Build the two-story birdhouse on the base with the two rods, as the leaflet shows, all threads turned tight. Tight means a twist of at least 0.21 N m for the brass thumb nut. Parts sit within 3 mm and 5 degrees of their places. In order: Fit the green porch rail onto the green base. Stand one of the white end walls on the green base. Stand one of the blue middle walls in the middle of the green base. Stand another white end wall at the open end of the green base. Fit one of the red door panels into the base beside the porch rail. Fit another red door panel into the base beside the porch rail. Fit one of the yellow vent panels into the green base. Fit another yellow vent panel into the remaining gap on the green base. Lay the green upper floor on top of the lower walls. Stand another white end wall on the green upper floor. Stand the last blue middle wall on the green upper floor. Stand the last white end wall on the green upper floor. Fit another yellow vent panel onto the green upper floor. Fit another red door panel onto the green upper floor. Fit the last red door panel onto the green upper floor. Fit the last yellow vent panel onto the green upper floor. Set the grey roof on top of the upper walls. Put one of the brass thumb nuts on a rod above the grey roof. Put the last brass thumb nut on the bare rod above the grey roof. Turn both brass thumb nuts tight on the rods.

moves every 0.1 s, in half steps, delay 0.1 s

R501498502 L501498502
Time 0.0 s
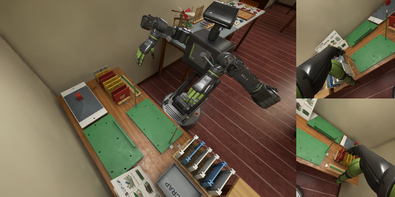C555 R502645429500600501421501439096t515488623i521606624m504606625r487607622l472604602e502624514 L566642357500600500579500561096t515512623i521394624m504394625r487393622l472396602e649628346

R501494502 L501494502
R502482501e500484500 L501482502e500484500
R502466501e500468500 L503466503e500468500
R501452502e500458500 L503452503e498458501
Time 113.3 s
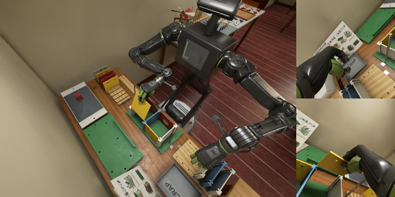C555 R497671366455582464433443452000t515538624i524552626m506553625r490543556l478541551e483652453 L562662282500600501590500543020t515471625i523435625m506436625r490460566l478461560e654624320

hold
hold
hold
R499504502498500501500t503514495i498494498m499491495
R498512501
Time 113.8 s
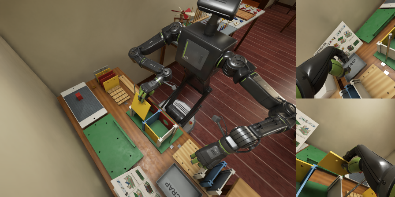C555 R497672366455582464434443452000t515538624i524552626m506553625r490543556l478541551e483652453 L562662282500600501590500543020t515471625i523435625m506436625r490460566l478461560e654624320

R498512501498500501500
R501508502498502501500
R502506506498504501500
R502502508498504499500
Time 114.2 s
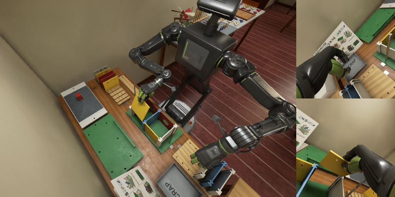C555 R496674366455582464433442453000t515539624i524553626m506553625r490543556l478541551e483654453 L562662282500600501590500543020t515471625i523435625m506436625r490460566l478461560e654624320

R498500509498504499500
R494500510e498496501
R498502507502502501500
R502502499505502503500t501513495i498492497
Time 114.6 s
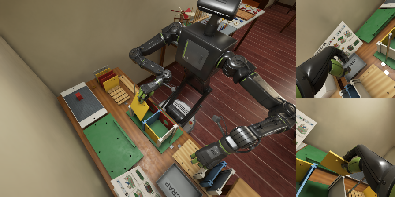C555 R496675367454581464432442455000t515538624i524553626m506553625r490543556l478541551e483655454 L562662282500600501590500543020t515471625i523435625m506436625r490460566l478461560e654624320

R505502497505500503500
R505502497505498505500
R504500499507496502500
R502500499508494500500
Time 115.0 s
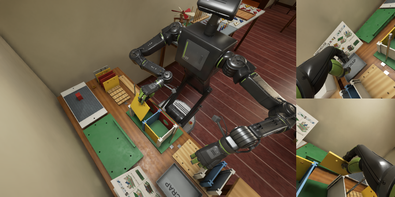C555 R497676366452581468434442452000t515538624i524552626m505552625r490543556l478541551e484654451 L562662282500600501590500543020t515471625i523435625m506436625r490460566l478461560e654624320

R497496497509496494500
R494494491510498489500
R495494495
hold
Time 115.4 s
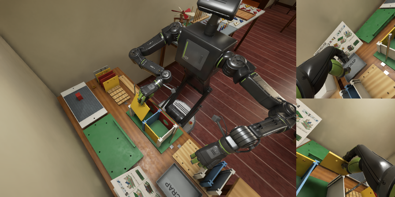C555 R496676365457586472433449447000t515538624i524552626m505552625r490543556l478541551e483653451 L562662282500600501590500543020t515471625i523435625m506436625r490460566l478461560e654624320

hold
hold
R501492504
R501488504
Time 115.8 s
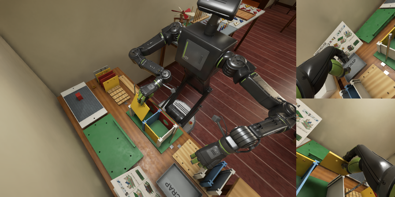C555 R496675365457586472433449447000t515538624i524552626m505552625r490543556l478541551e483652451 L562662282500600501590500543020t515471625i523435625m506436625r490460566l478461560e654624320

R501488504496500499500
R503488505494500502500
R505486511489500505500
R505484513485500506500e496498509
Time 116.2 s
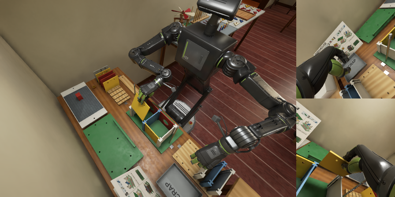C555 R496673365457585470433448448000t515538624i524552626m505552625r490543556l478541551e483652451 L562662282500600501590500543020t515471625i523435625m506436625r490460566l478461560e654624320

R505488513488500503500
R502492508494500502500
R501498504496500501500
R501498504
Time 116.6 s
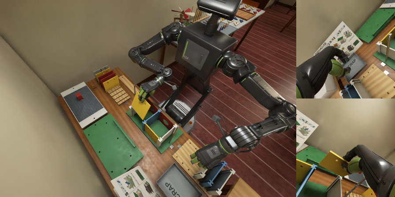C555 R497671366454581464435441452000t515538624i524552626m505552625r490543556l478541551e482652453 L562662282500600501590500543020t515471625i523435625m506436625r490460566l478461560e654624320

R501498504
hold
hold
R499498502499494498500
R498500501499490498500
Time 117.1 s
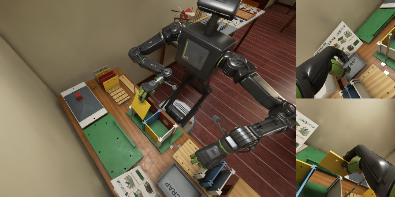C555 R497671367454581463435441453000t515538624i524552626m505552625r490543556l478541551e483652453 L562662282500600501590500543020t515471625i523435625m506436625r490460566l478461560e654624320

R499500502499492498500
R499500502499494498500
R499498502499496498500
Rt500514495m500493496
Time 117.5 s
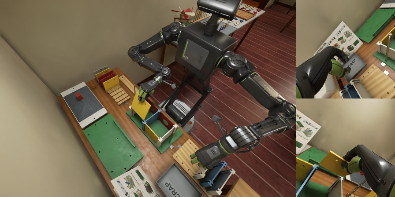C555 R497672366458581460436442449000t515538624i524552626m505552625r490543556l478541551e481652456 L562662282500600501590500543020t515471625i523435625m506436625r490460566l478461560e654624320

R501498502
hold
hold
hold
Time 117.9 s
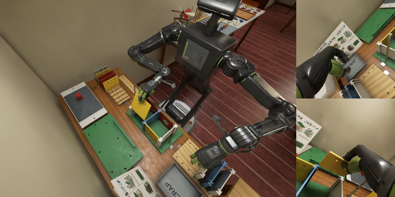C555 R497672366458582460437442448000t514538624i524552626m506553625r490543556l478541551e481652457 L562662282500600501590500543020t515471625i523435625m506436625r490460566l478461560e654624320

hold
R498504501498502499500
R496510499496504499500
R496512501498504499500
R499508504498504499500
